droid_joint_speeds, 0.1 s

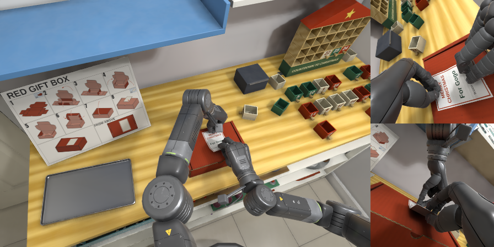R joints 24 21 -54 119 -44 -73 67, 496 -79 95, 74 -5 -67, 67 -9 74, 0, tips 15 41 124, 23 52 125, 6 54 124, -10 43 56, -22 42 51. L joints 83 -5 -75 36 92 -69 -46, 584 -83 85, 0 13 -99, -14 98 13, 0, tips 14 -40 124, 23 -48 124, 6 -50 125, -10 -41 61, -22 -40 55. Torso joints 315. Base. Camera 207 198 795, 51 -23 -83, -38 -93 2

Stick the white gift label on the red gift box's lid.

[0.00, 0.00, 0.00, 0.00, 0.00, 0.00, 0.00, 1.00, 0.000, -0.017, 0.001, 0.000, 0.000, 0.000, 0.000, 0.000, 0.000, 0.000, 0.000, 0.000, 0.000, 0.000, 0.000, 0.00, 0.00, 0.00, 0.00, 0.00, 0.00, 0.00, 1.00, 0.000, 0.000, 0.000, 0.000, 0.000, 0.000, 0.000, 0.000, 0.000, 0.000, 0.000, 0.000, 0.000, 0.000, 0.000, 0.000, 0.000, 0.000, 0.00]
